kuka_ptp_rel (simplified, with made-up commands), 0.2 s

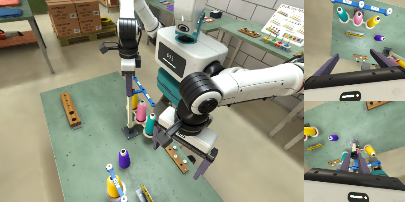R joints 144 0 -119 86 -32 76 91, 384 40 1034, 2 1 -100, -45 -89 -1, 26. L joints -14 132 21 95 -49 88 -142, 409 390 1048, 0 0 -100, 34 -94 0, 128. Torso joints 275. Base. Camera 610 525 1499, -42 -58 -70, -84 53 6

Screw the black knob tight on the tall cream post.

R: PTP_REL {A1 -0.70, A2 0.38, A3 0.83, A4 -0.03, A5 -0.96, A6 0.42, A7 -3.38}
R: GRIP(0.0)
